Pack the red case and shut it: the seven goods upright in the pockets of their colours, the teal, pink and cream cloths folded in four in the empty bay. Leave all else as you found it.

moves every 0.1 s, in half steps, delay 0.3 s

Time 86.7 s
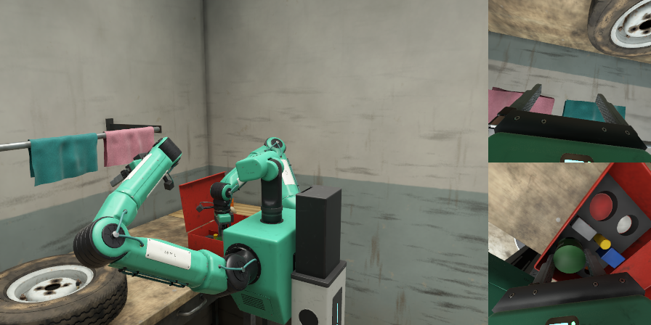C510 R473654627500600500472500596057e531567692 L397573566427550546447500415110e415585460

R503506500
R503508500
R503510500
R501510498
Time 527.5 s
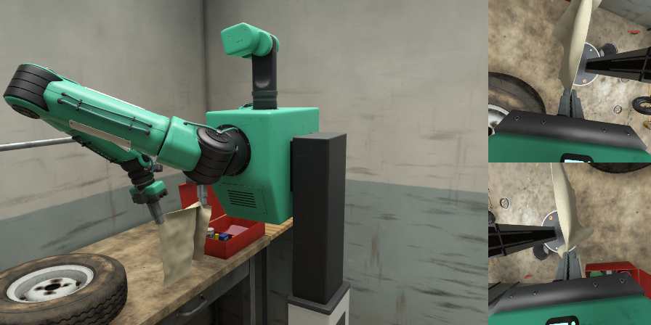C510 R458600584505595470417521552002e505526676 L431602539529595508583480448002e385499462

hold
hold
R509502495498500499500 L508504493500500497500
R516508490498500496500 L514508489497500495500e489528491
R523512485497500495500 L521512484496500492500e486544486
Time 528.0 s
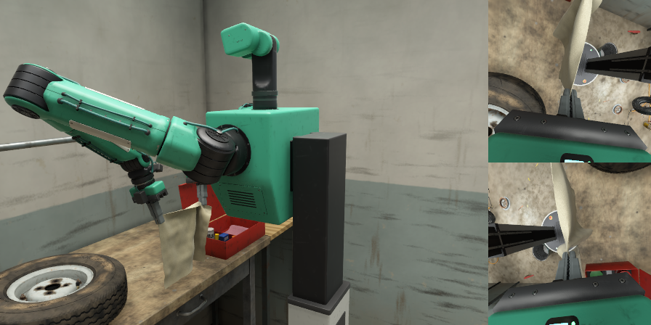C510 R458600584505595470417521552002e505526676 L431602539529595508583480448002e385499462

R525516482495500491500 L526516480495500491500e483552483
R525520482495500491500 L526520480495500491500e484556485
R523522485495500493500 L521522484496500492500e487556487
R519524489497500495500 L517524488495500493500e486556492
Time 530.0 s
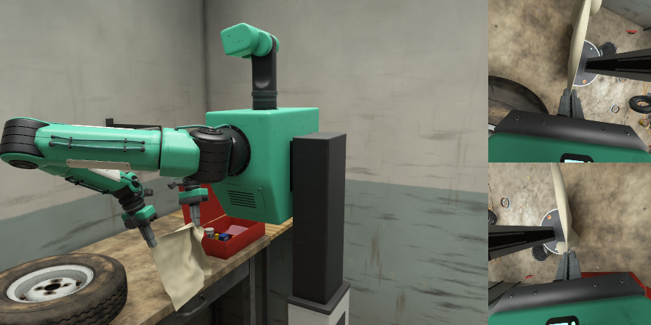C510 R450622589509594468418526551002e500538675 L422623544534594505581473448002e378527462

R470516522503500505500 L468516520503500505500
R471516520505500507500 L469516519503500505500
R471516520505500507500 L469516519505500507500
R471516520505500507500 L469516519504500508500e498506519
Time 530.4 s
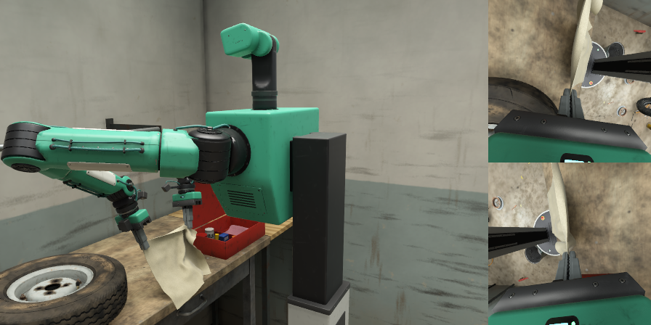C510 R443625593506595469417522552002e499540674 L415627548531595507582477448002e377530465

R471516520503500505500e489502494 L469516519504500508500e498502519
R471516520503500505500 L469514519505498507500e499508517
R470514522505500507500 L469514519503498505500e497508516
R471516520505500507500 L469516519502500507500
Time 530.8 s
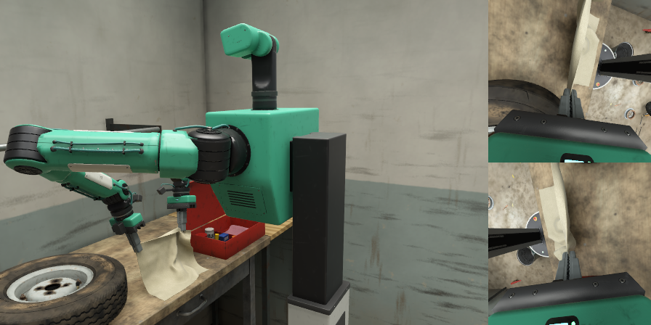C510 R436629597502596472417517553002e497542673 L408631552527596510583482447002e377531468

R472514519505500507500 L472514519504500508500
R480514515503500505500 L479514514503500505500
R486506511502500504500 L484506510505500504500
R495502506
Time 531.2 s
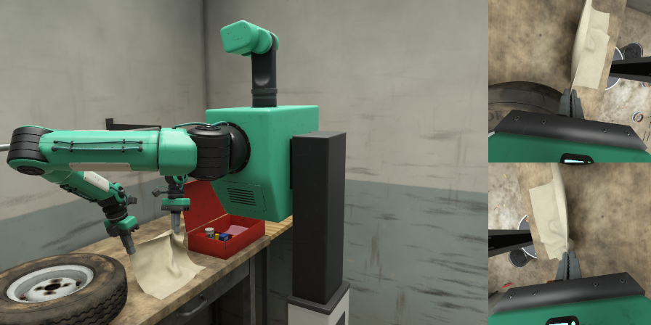C510 R429632602498597475416512553002e494542672 L401634557523597512584487447002e376532471

R502500501502500501500 L500498500
L501498498499500502500
hold
hold
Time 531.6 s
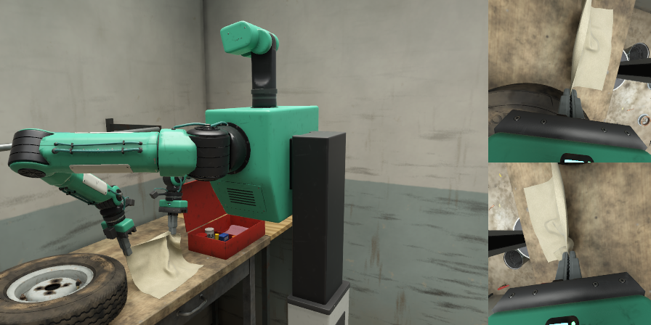C510 R425635604495597476416509553002e494543671 L397637560520597515584491447002e376534472

hold
hold
hold
R503504500503498503500 L505502497500498503500
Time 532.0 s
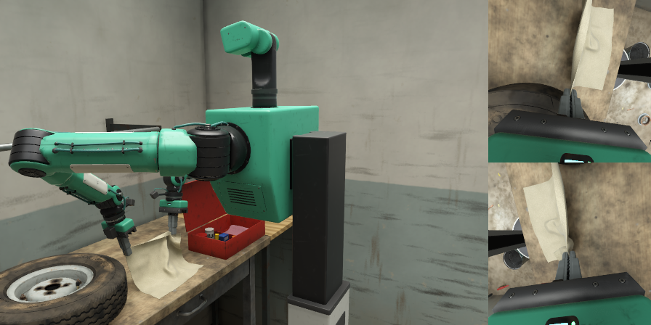C510 R425635604495597476416509553002e494543671 L397637560520597514584491447002e376534473

R503512500505494504500 L509508495501496506500
R504518498506492505500 L513514493501494508500
R503522500508492506500 L518516491502492510500e500516500
R508524499509492508500 L520518491503492513500e499528492
R513526497508492509500e497508497 L522520492503492513500e500528497
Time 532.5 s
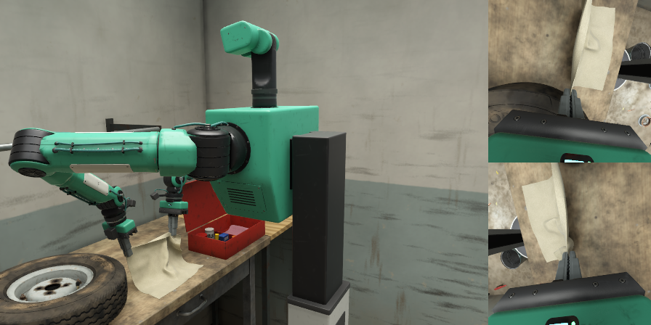C510 R425636604495597478415507552002e493544671 L398638559518597515585492448002e376534473

R518524497507496511500 L523522493504494514500
R525522497508500512500 L528522494506498512500
R532524495507500513500 L531524494507500513500
R531522494507500513500 L531522494507500513500
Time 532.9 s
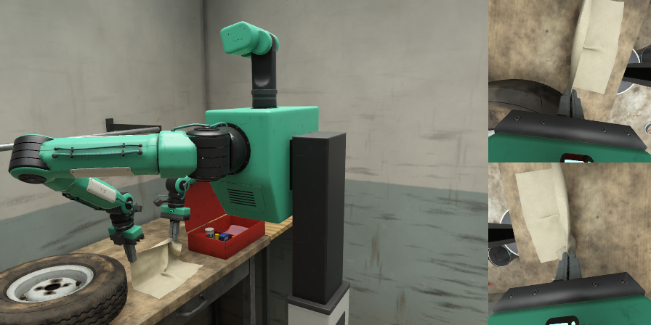C510 R426641604491598483412500547002e492545670 L401641558510598517588499452002e376538472

R528520491506500512500 L529520493506500512500
R526518490505500509500 L528520491507500511500
R526518490505500509500 L526520490507500511500
R526518490505500509500 L524518489505500509500
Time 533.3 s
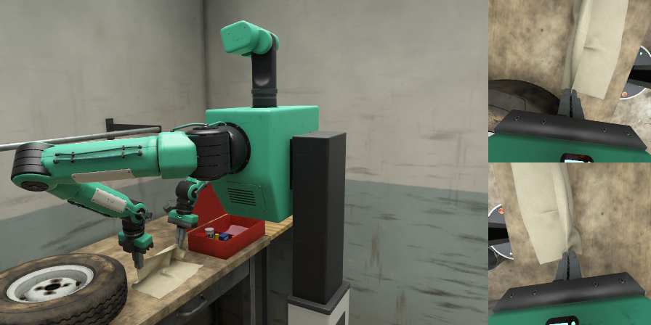C510 R432647603481598488412489546002e495549671 L407647556499598522588511454002e376543473

R520514491505500509500 L520514491504500508500
R515510494 L515510494502500507500
R508504496502500504500
hold
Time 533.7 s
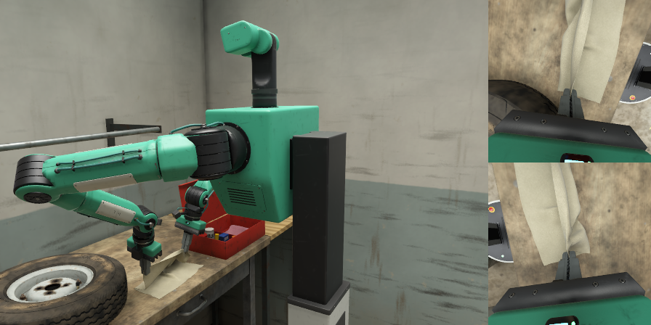C510 R437652601474596492413480546002e498554672 L413652554492596526587520455002e377550472

hold
hold
R507504495 L507504495502500501500
R512510492503500503500 L512510489502500504500
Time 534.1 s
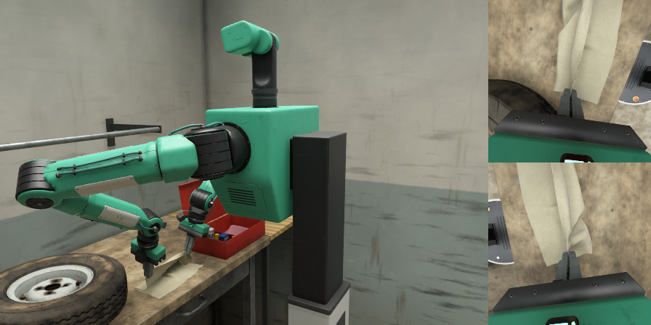C510 R439653600471595493414477545002e500557672 L414653554489596527586522455002e377553472

R516516487503500505500 L515516484503500505500e507530485
R518518481502500507500 L518518481505500507500e511544473
R521520481505500507500e498526493 L519520479504500508500e511544473
R521520481505500507500 L519520479504500508500e510534485
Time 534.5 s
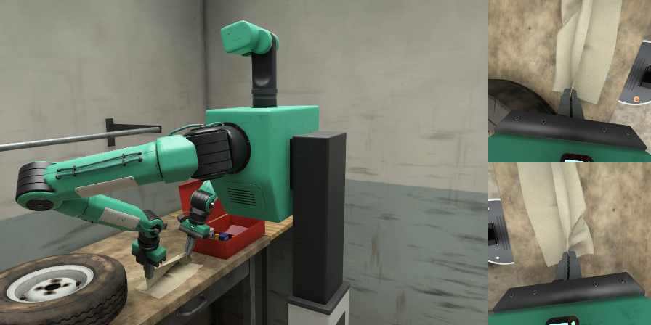C510 R439654600471595494414477545002e500558672 L415654553489596527586523455002e378555471

R518518481503500505500 L518520481505500507500
R517518483502500504500 L517518483503500505500
R513512487502500504500 L514512486
R510508490502500504500 L509508489500500503500
